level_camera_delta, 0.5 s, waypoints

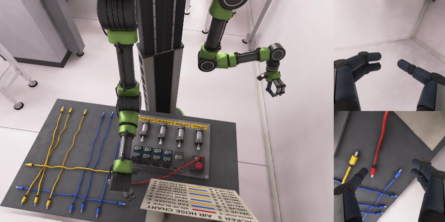R -173 1003 148, 10 97 -20, 50 -23 -84, 94, tips 0 -56 146, 12 55 146, -12 55 147. L 613 829 591, 18 47 -86, 3 88 48, 31, tips 0 24 129, 12 -24 130, -12 -24 130. Base. Camera 1073, 2 86 51, 100 -2 0

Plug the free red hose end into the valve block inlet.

R485524513513517504457t500523485i500476485m500476485 L500500500500500500501t500500500i500500500m500500500 B500500500
